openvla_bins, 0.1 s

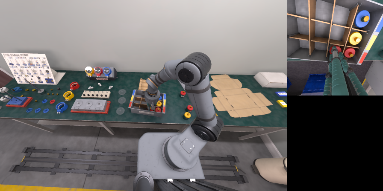R 58 101 775, 1 59 81, 72 -57 41, 25. Base. Head 0 54. Camera 765, 0 -58 -81

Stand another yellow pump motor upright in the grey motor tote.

128 127 126 128 128 128 50 128 128 128 128 128
